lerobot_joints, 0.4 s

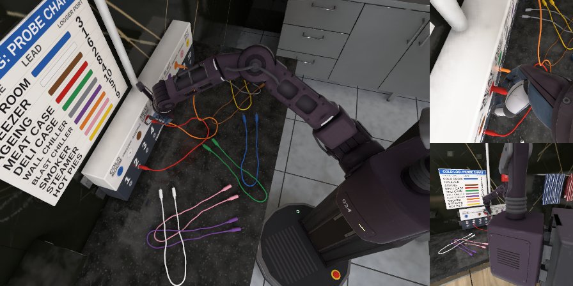R joints -43 130 4 69 118 -50 151, 527 -545 162, 69 0 -72, -61 -53 -59, 14, tips 15 21 91, 14 59 92, 6 36 62, -8 34 54, -18 33 49. Torso joints 729. Base. Camera 508 19 903, -17 -47 -87, -92 40 -3
{"j1.pos": -42.9, "j2.pos": 130.1, "j3.pos": 3.7, "j4.pos": 68.8, "j5.pos": 118.3, "j6.pos": -50.4, "j7.pos": 151.2, "grip.pos": 18, "thumb_x.pos": 14.7, "thumb_y.pos": 20.8, "thumb_z.pos": 90.5, "index_x.pos": 14.2, "index_y.pos": 58.9, "index_z.pos": 91.6, "middle_x.pos": 5.6, "middle_y.pos": 36.2, "middle_z.pos": 62.1, "ring_x.pos": -8.3, "ring_y.pos": 34.3, "ring_z.pos": 53.8, "little_x.pos": -17.6, "little_y.pos": 32.7, "little_z.pos": 49.5, "t1.pos": 729.4, "forward.pos": 0.0, "left.pos": 0.0, "turn_left.pos": 0.0}

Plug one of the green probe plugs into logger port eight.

{"j1.pos": -22.4, "j2.pos": 131.8, "j3.pos": -9.3, "j4.pos": 88.6, "j5.pos": 113.1, "j6.pos": -50.2, "j7.pos": 160.1, "grip.pos": 17, "thumb_x.pos": 14.5, "thumb_y.pos": 21.3, "thumb_z.pos": 90.0, "index_x.pos": 14.4, "index_y.pos": 57.3, "index_z.pos": 91.3, "middle_x.pos": 4.9, "middle_y.pos": 36.9, "middle_z.pos": 61.9, "ring_x.pos": -8.3, "ring_y.pos": 34.5, "ring_z.pos": 56.1, "little_x.pos": -17.0, "little_y.pos": 32.7, "little_z.pos": 48.9, "t1.pos": 730.1, "forward.pos": -0.1, "left.pos": 0.0, "turn_left.pos": 0.0}
